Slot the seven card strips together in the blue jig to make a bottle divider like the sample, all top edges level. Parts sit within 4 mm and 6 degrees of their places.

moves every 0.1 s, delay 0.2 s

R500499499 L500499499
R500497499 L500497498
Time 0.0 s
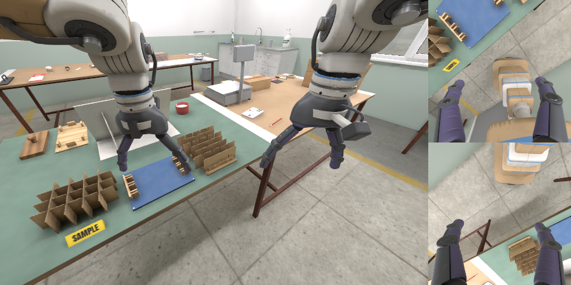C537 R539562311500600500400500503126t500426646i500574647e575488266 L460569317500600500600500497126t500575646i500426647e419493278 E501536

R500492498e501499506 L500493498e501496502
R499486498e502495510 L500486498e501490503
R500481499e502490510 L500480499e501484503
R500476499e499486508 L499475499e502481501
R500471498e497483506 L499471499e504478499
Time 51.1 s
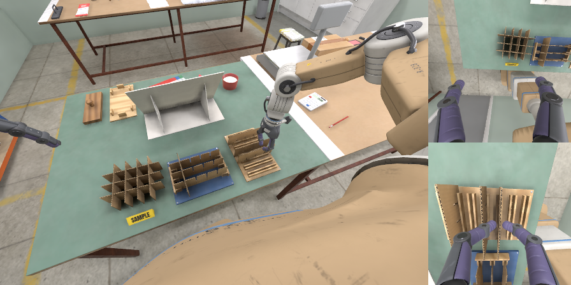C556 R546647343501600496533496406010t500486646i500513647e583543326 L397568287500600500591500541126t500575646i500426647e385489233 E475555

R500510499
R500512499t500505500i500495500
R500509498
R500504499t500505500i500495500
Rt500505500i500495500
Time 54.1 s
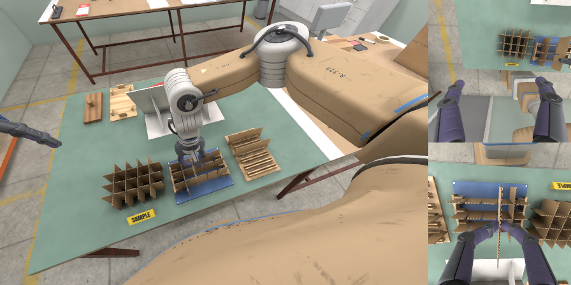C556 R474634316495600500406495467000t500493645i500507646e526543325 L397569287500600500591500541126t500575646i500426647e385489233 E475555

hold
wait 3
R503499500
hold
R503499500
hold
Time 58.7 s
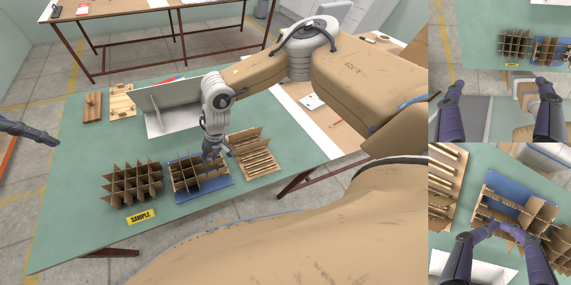C556 R495641326495600500430496429003t500489645i500509645e542543330 L397568287500600500591500541126t500575646i500426647e385489232 E475555

R550499525500468499500e535488502
R549499525499468499500
R549498526500467499500
R550499526500467499500e532501496
R549500524500467498500e529507495
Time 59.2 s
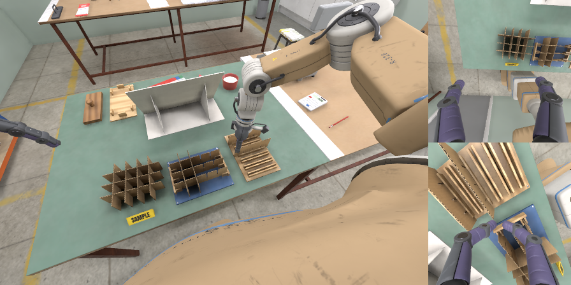C556 R521641340497600497482496402010t500487646i500513647e563538332 L397568287500600500591500541126t500575646i500426647e385489233 E475555

R545502522500469498500e521506496
R534506517500476499500e513508497
R518511509501488500500e505511499
R508513502501495499500e499513500
R502508500e495507501
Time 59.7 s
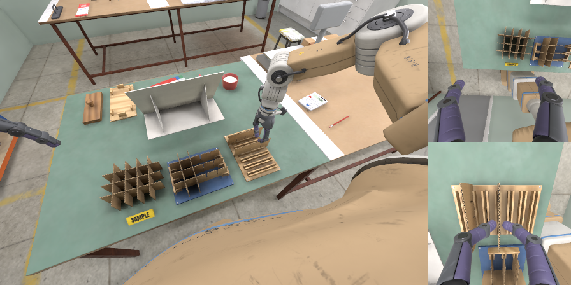C556 R543644351501600495531495405010t500487646i500513647e577539329 L397568287500600500591500541126t500575646i500426647e385489232 E475555

R500503499e496505501
Re497502501
hold
hold
hold
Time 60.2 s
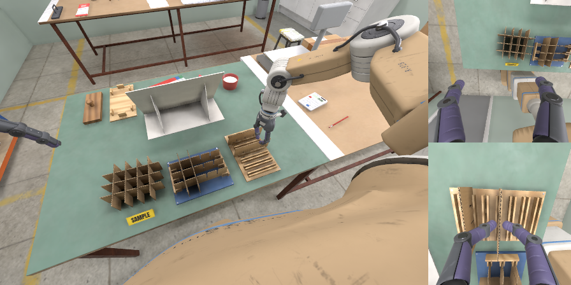C556 R544647352502600496533496406010t500487646i500513647e577543329 L397568287500600500591500541126t500575646i500426647e385489233 E475555

R500499499
hold
R500501498
R499503498
R499507498
R500512499
R500511499t500505500i500495500
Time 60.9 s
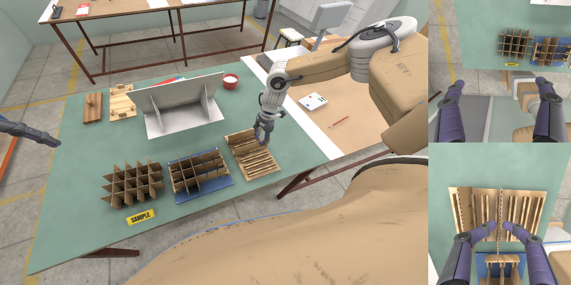C556 R544648352502600496533496406010t500487646i500513647e577543329 L397568287500600500591500541126t500575646i500426647e385489233 E475555

R500507498
Rt500506500i500494500
Rt500505500i500494500
R500492499t500505497i500491496
R500481499t500510494i500483491
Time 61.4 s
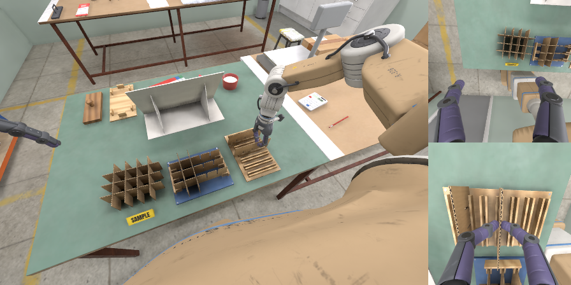C556 R544653352502600496533496406000t500492647i500509647e575546329 L397568287500600500591500541126t500575646i500426647e385489232 E475555

R499467499t500514492i500478487
R498455497
R492455494499505500500t500515493
R482463488499514500500
R471476483499523500500
